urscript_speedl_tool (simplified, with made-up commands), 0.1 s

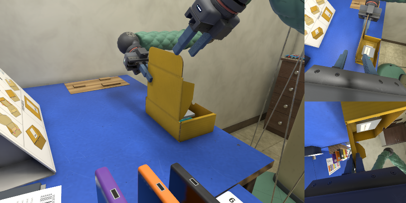R 5 197 652, 46 42 -78, 86 0 51, 6. L 86 78 501, -46 77 43, 80 15 58, 46. Base. Camera 1145, 1 40 92, 100 -3 0

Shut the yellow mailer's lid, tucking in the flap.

right: speedl(in_tool([0.004, -0.003, -0.001, 0.00, 0.00, 0.00]), a=5)
right: rq_move(255)
left: speedl(in_tool([0.198, -0.056, 0.086, 0.06, -1.08, 0.24]), a=5)
left: rq_move(149)
set_base([0.000, 0.000, 0.00])
